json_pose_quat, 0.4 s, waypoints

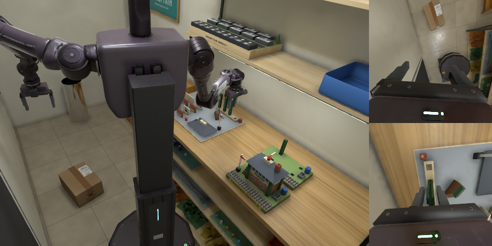R 376 -601 92, 0 0 -100, -29 96 0, 30. L 436 462 208, 0 0 -100, 0 -100 0, 110. Base. Camera -814 142 941, 76 -28 -59, -31 -95 5
{"right": {"position": [0.376, -0.601, 0.092], "rotation": [0.001, -0.149, 0.989, 0.001], "gripper": 0.030}, "left": {"position": [0.436, 0.462, 0.208], "rotation": [0.000, 1.000, 0.000, -0.001], "gripper": 0.110}, "base": [0.000, 0.000, 0.000]}

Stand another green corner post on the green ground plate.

{"right": {"position": [0.376, -0.603, 0.092], "rotation": [0.001, -0.149, 0.989, 0.000], "gripper": 0.000}, "left": {"rotation": [0.001, 1.000, 0.000, -0.001]}}
